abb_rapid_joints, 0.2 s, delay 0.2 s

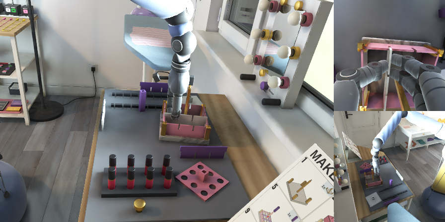R joints 5 111 -34 94 -55 21 54, 491 -885 849, 9 5 -99, 77 63 10, 0, tips 0 -12 176, 15 10 178, -15 9 178. Torso joints 610. Base. Camera -219 -1343 1337, 71 49 -50, 61 -78 11
MoveAbsJ [4.9,110.6,-34.0,93.5,-54.7,21.1,53.7], vmax, fine, tool0;
g_MoveTo 0.0;
Set_thumb [0.0,-11.6,176.0];
Set_index [15.2,9.8,177.5];
Set_middle [-15.2,8.8,177.9];
Set_torso [609.5];
Set_base [0.0,0.0,0.0];

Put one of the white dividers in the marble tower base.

MoveAbsJ [3.9,110.4,-34.1,93.4,-53.5,20.8,54.0], vmax, fine, tool0;
Set_thumb [0.0,3.6,168.1];
Set_index [15.2,-2.2,172.5];
Set_middle [-15.2,-4.2,170.9];
Set_torso [608.3];
Set_base [0.1,0.0,0.0];
